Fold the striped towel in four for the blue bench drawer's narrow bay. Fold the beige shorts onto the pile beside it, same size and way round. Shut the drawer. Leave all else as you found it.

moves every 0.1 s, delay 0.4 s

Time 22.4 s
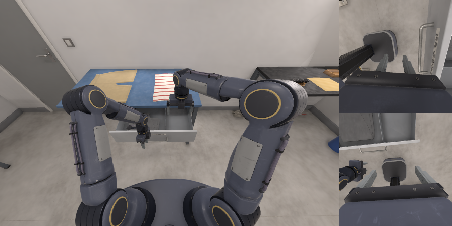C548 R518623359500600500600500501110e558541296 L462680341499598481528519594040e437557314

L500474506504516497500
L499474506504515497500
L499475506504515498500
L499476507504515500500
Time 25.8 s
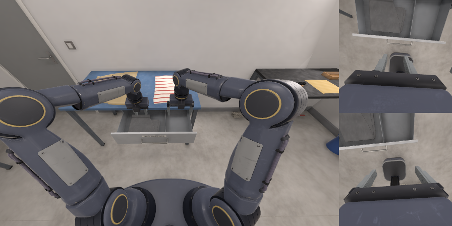C548 R518623359500600500600500501110e558541296 L462627363500599514600500501046e426543290

B502500500
B507500500
B514500500
B522501500
B529501500
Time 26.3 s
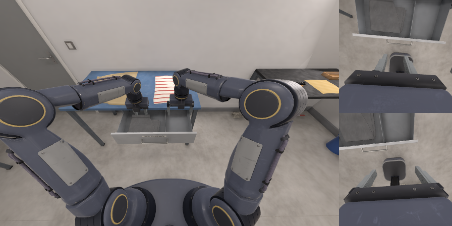C548 R518623359500600500600500501110e558541296 L462627362500599514600500501046e426543290

B537501500
B543501500
B550502500
B555502500
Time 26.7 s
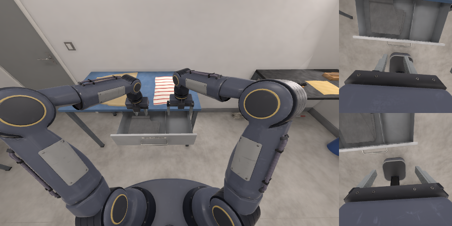C548 R518623360500600500600500501110e558541298 L462627363500599514600500501046e426543293

B559502500
B564502500
B567502500
R500499499 B570502500
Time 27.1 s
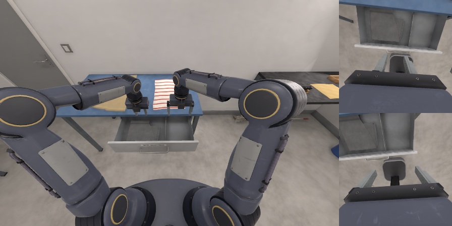C548 R518623359500600500600500501110e558541299 L462627363500599514600500501046e426543293

B571502500
B572502500
B570502500
B571502500
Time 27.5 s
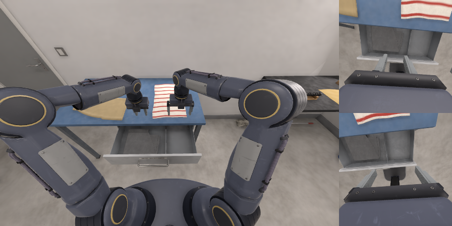C548 R518623359500600500600500501110e558541300 L462627363500599514600500501046e426543294

B568502500
B566501500
B562501499
B558502499
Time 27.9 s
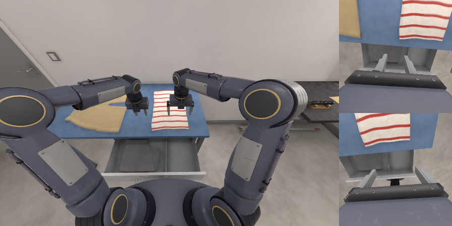C548 R518623359500600500600500501110e558541299 L462627362500599514600500501046e426543293

B553502500
B549501500
B542501500
B534501500
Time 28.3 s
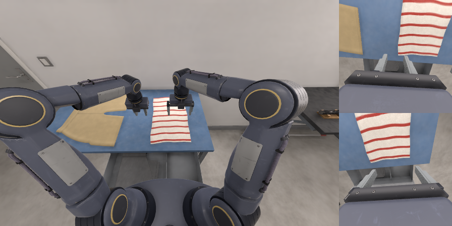C548 R518623359500600500600500501110e558541298 L462627362500599513600500501046e426543292

B528501500
B520501500
B512501500
hold
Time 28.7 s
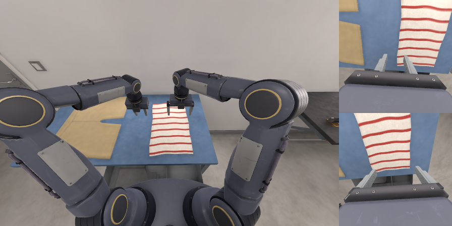C548 R518623359500600500600500501110e558540296 L462627362500599513600500501046e426543290

hold
R501500499 L501500499
R501504505501500500500 L501503505501500500500
R502508512503500500494 L501507511502500500500
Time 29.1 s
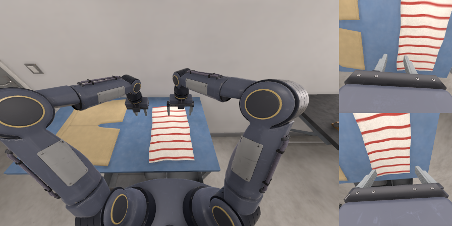C548 R518623358500600500600500501110e558540295 L462627362500599513600500501046e426543289

R503511516504500500500 L502510514503500500500
R504513518505500500489 L503512516504500500497
R505515521505500500500 L503514519504500500500
R505516523506500500483 L503515521505500500500
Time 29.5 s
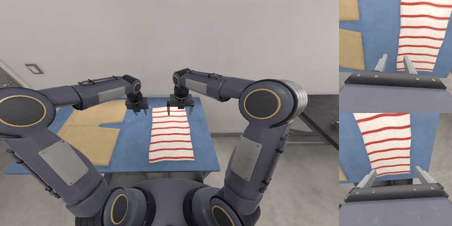C548 R518624361500600501600500501110e557541297 L462628364500599515600500501046e426544292

R505518526507500500500 L503517524506500500500
R505520528507500500494 L504518525506500500500
R506522530507500500500 L504519527506500500500
R506523532508500501493 L504521529506500501500
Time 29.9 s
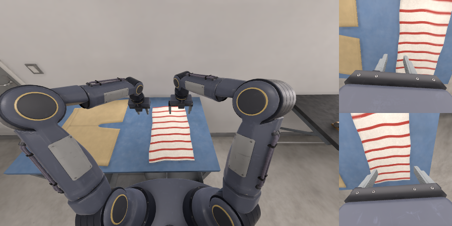C548 R520630369500600508600500501093e556544302 L463634372500598519600500501043e428547298

R506523533509500501500 L504522530507500500500
R506524535509500500493 L504522531507500500497
R506524535509500500500 L503522532507500500500
R506525536509500500493 L504523533508500500500
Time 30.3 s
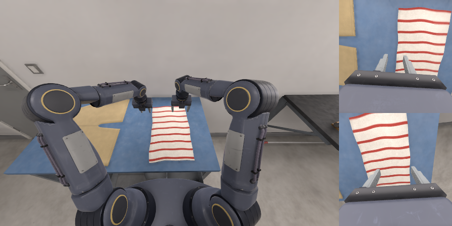C548 R522639382500599517600500501081e554549308 L465642383500596527600500501043e431552306

R507524535509500500500 L504523532508500500500
R506524535510500500493 L505522532507500500500
R507524535510500500500 L504522532507500500500e509527522
R506524535509500500494 L504522532508500500500e510528521
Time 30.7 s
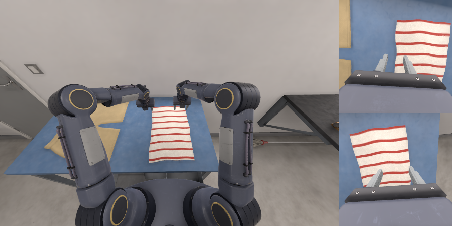C548 R524650397500596529600500501067e552558317 L466652397500593536600500501040e435560315

R506523534509500500500 L503521530507500500500e511527519
R505522532509500501494 L504520529507500500497e512528518
R506521531508500501500 L504520528507500500500
R505519529507500500495 L503519526506500500500
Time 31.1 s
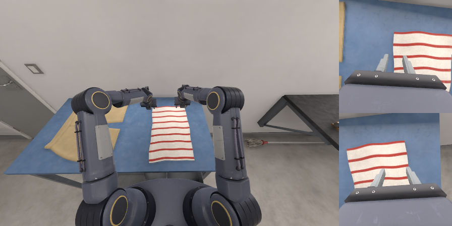C548 R527661412500591541600500501053e549568325 L468662411500589545600500501040e439570324

R505518528507500500500 L503517524506500501500
R504517525507500500496 L502516523505500501500
R505515522507500500500 L503513520505500500500
R504513519506500500500 L502512518504499500500
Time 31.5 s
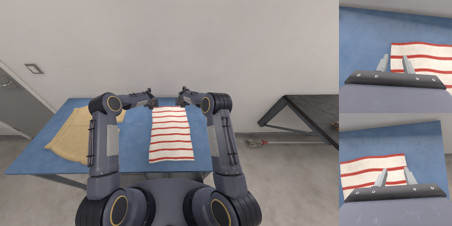C548 R529670425499586551600500501042e548581331 L470671423500585553600500501039e444581330

R503511516505500500500 L502510515504500500500
R502508513503500500500 L502507511503500500500
R501504507502500500500 L500504506
R501501501501500500497 L500501501501500500500
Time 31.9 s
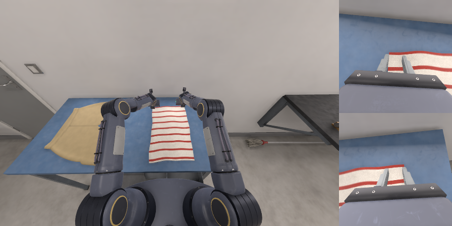C548 R531677436499581558600500501038e547592335 L470678432499581559600500501037e448592334

hold
R500498499
R500498499500500500497
hold
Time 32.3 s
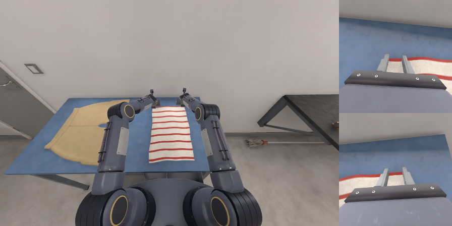C548 R532681441499579561600500501038e547598336 L471681437499579561600500501037e450596335

hold
hold
hold
hold
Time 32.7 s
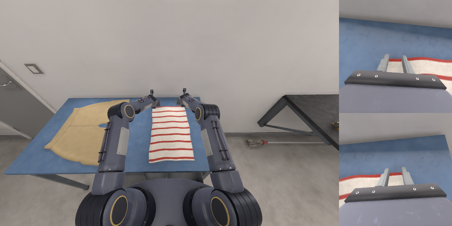C548 R532681441499579561600500501035e547598336 L471681437499579561600500501037e450596335

R500498498
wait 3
R501505500 L500504500
R501510502 L500509502
R502512503 L500512503
R501510502 L500511502
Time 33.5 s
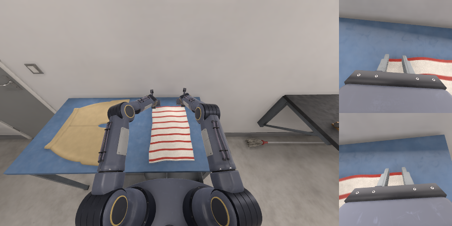C548 R532680441499579561600500501035e547597336 L471681437499579561600500501037e450596335

R501508501 L500509501
R500507500 L500507500
R500506499 L500506500
R500505499 L500505499500500500497
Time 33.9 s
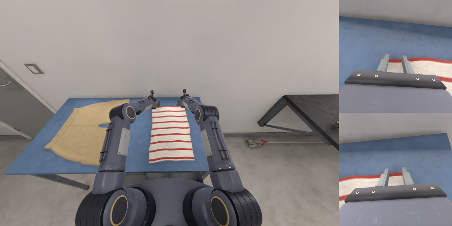C548 R532684442500579561600500501035e547603337 L471685438499579561600500501037e450601336

R501505499 L500505498500500500496
R500505498 L500507498500500500509
R500506498 L500508498
R500507498 L500509498
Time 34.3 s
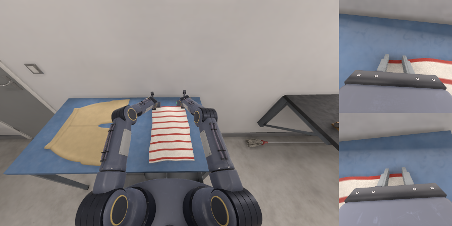C548 R532688443499579561600500501035e547606338 L471688439499579562600500501037e451604337

hold
hold
hold
hold
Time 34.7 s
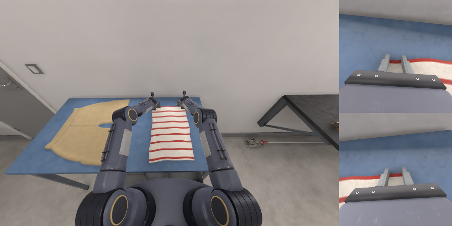C548 R532688444499578562600500501035e547607338 L471688440500578563600500501033e451604338

R499507498499500500494 L501509497498500500494
R498507498499500500490 L502508497498500500490
R497506498 L504508497
R496506498499500500490 L505508497499500501490
R496506497499500500490 L505508497
R496506497499500500490 L503508497498500500490
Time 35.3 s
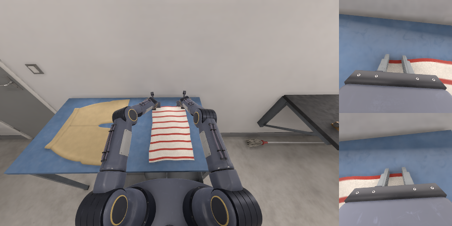C548 R532688444499578563600500501035e547607339 L471688440500578562600500501035e451605338

R496505497499500499493 L504507497498500500490
R496505497499500499492 L505507497499500500490
R496505497499500500494 L506507497
R496504497 L506506496
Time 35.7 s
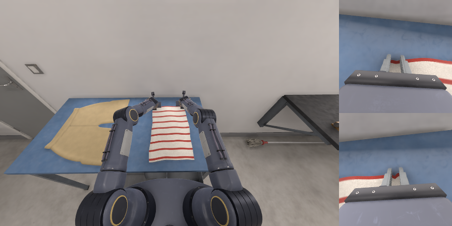C548 R531688444499578563600501501015e546607338 L472688440499578563600500501026e452605338

hold
hold
hold
L502506497498500500490
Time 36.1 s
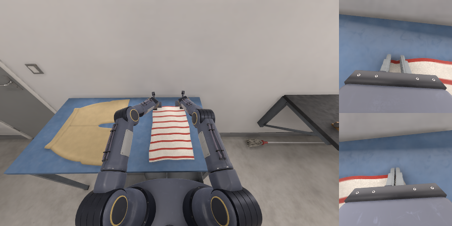C548 R530688444499578563600500501002e545607338 L474688440499578563600500501025e453605338

L500506497498500501492
L500506497499500500492
L500506497499500500492
hold
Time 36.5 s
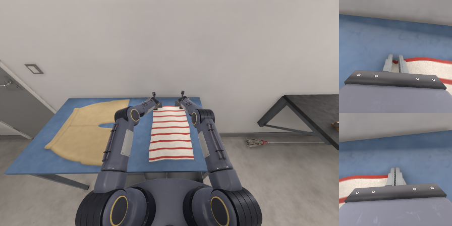C548 R529688444499578563600500501002e544607338 L474688440500578563600500501016e453605338

hold
hold
R500501497 L499503496
R500498496 L500500496
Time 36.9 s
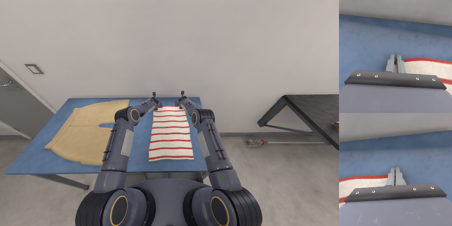C548 R529688444499578563600500501002e544607338 L475688440500578563600500501007e453605338

R500494496 L500495496
R501490495 L500491496499500501495
R501486494498500500500 L501487495499500500500
R501485493497499500500 L502485493498500500500
R500483492497499500495 L501484491497500500500
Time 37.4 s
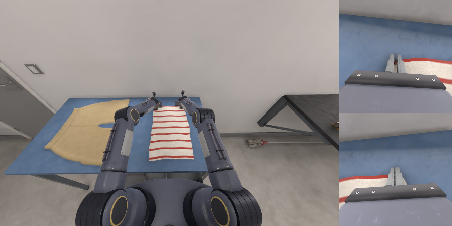C548 R529687442499578562600500501001e545605337 L475687439499579562600500501006e453603337

R500483490497500500500 L501483490497500500500
R499481488497500500500 L501481488497500500500
R499479486497500500500 L501479486497500500500e491484496
R500477484497500500500 L501477484497500500500e490481494
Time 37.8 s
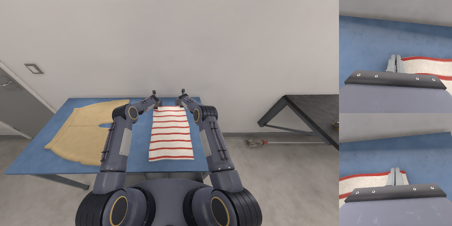C548 R529681440499580559600500501001e546599336 L475682437499580560600500501003e452598336

R500480485497500500500 L500480485497500500500e494483495
R500488491 L501488492
L500496497
hold
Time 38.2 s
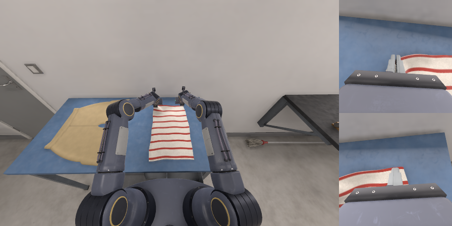C548 R529673435499583556600500501000e547588334 L476673432499583556600500501003e449589333

hold
hold
hold
hold
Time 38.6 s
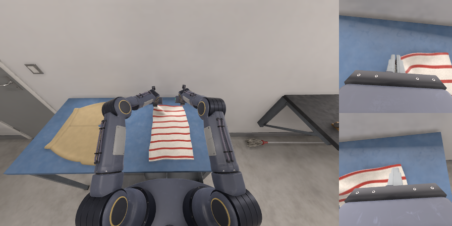C548 R529670433499584555600501501000e548585333 L476671430499584555600500501003e449586332

R499505503501500500514
R497511507502500500521
R496515509502500500500
R497513509503500500529
R497513508503500500500
R498511507503500500511
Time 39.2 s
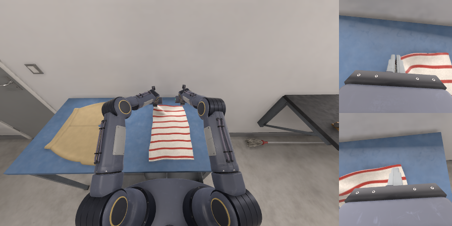C548 R529672434499583555600501501000e547588334 L476671430499584555600500501003e449586333

R498511505503500500500
R499510504503500500511
R499510504
R499510503502500499500
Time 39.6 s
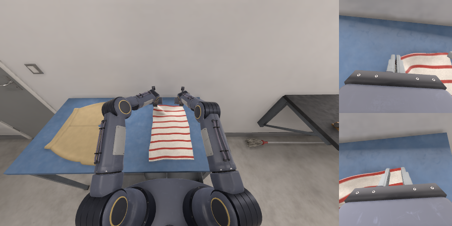C548 R527678438499581558600500501038e545596336 L476671430499584555600500501003e449586333

R499509501
R499508500501500500500
R500507500
R500507500
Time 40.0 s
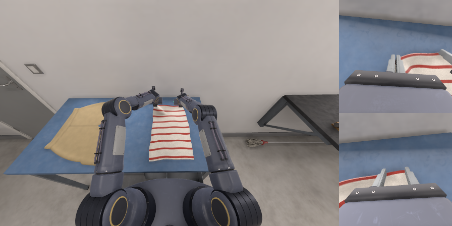C548 R527683441499580561600500501052e543601337 L476671430499584555600500501003e449586333

R500506499
R500506499
R500506499
R501506498
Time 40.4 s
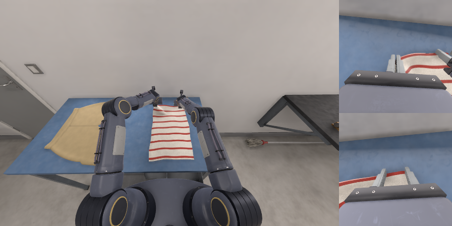C548 R526686442499579561600500501052e543605337 L476671430499584555600500501003e449586333

R501506498
hold
hold
R500506497499500500493
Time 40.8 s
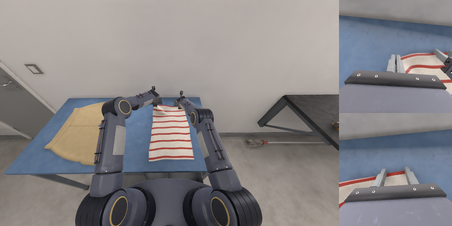C548 R526688442499578562600500501052e543607337 L476671430499584555600500501003e449586333

R498506497499500500490
R497506497499500500490
R496506497
R498506497499500499490
R497506497499500499490
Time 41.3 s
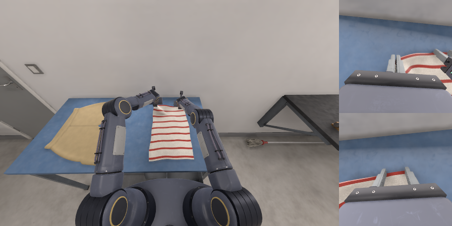C548 R526688443499578562600500501051e543607338 L476671430499584555600500501003e449586333

R498506497499501500496
R497506497499501500490
R497506496
R498506496499500499495
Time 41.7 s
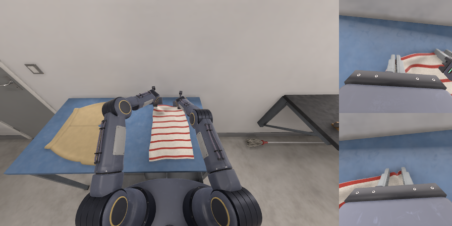C548 R525688443499578563600500501033e542607337 L476671430499584555600500501003e449586333

R498506496
R498506497498500500493
R497506497
R498506497499500500494
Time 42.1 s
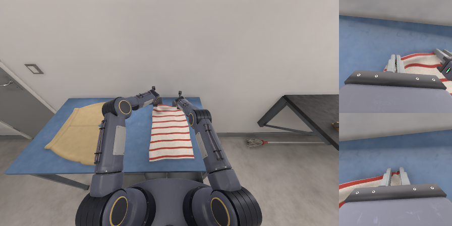C548 R523688443499578563600500501018e540607337 L476671430499584555600500501003e449586333

R497506496499500499494
R496506496
hold
hold
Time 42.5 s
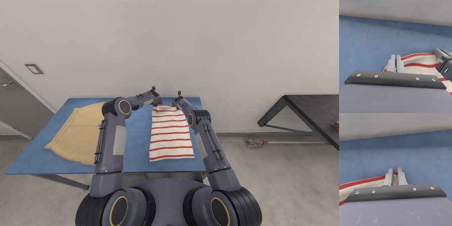C548 R522688443499578562600500501006e540608337 L476671430499584555600500501003e449586333

hold
hold
hold
R500502496
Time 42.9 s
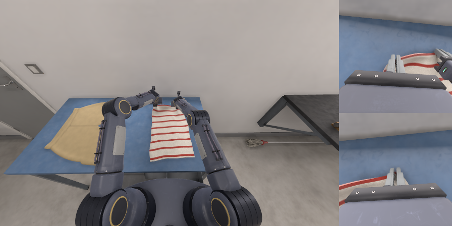C548 R521688443500578563600499501006e539609337 L476671430499584555600500501003e449586333

R500498496 L501499499
R501492496 L501498498
R501487496499500501490 L501497498
R501481493499500500500 L501496498
R501479489497500500500 L501497498
R501475485496500500500 L500497497
R502474481496500500500 L500496497
